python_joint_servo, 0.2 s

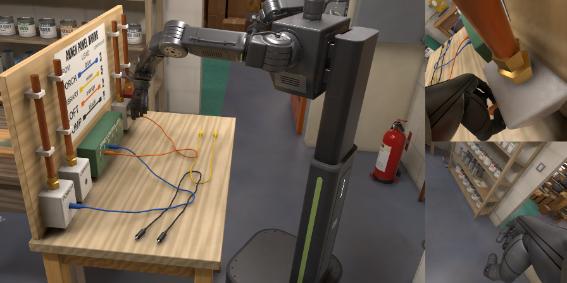R joints 133 78 -131 130 -120 74 -92, 462 -328 243, 6 10 -99, 86 -50 0, 12, tips 14 22 90, 14 57 92, 5 36 62, -8 33 56, -18 33 50. L joints 97 26 -137 65 -77 75 -20, 580 304 58, 19 -13 -97, 55 -81 22, 2, tips 13 -28 90, 16 -48 92, 6 -37 53, -8 -36 47, -18 -35 43. Torso joints 792. Base. Camera -471 1311 735, 50 -73 -47, -81 -58 4
right.servo_j([2.318, 1.363, -2.289, 2.270, -2.090, 1.295, -1.610])
right.gripper.move(0.012)
right.move_thumb(0.014, 0.022, 0.090)
right.move_index(0.014, 0.057, 0.092)
right.move_middle(0.005, 0.036, 0.062)
right.move_ring(-0.008, 0.033, 0.056)
right.move_little(-0.018, 0.033, 0.050)
left.servo_j([1.692, 0.458, -2.388, 1.127, -1.351, 1.314, -0.358])
left.gripper.move(0.002)
left.move_thumb(0.013, -0.028, 0.090)
left.move_index(0.016, -0.048, 0.092)
left.move_middle(0.006, -0.037, 0.053)
left.move_ring(-0.008, -0.036, 0.047)
left.move_little(-0.018, -0.035, 0.043)
torso.move(0.792)
base.move(0.000, 0.000, 0.000)

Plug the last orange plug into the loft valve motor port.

right.servo_j([2.317, 1.359, -2.289, 2.266, -2.089, 1.293, -1.608])
right.move_index(0.014, 0.058, 0.092)
left.servo_j([1.678, 0.446, -2.381, 1.079, -1.343, 1.321, -0.387])
left.gripper.move(0.000)
left.move_thumb(0.017, -0.046, 0.079)
left.move_index(0.019, -0.029, 0.077)
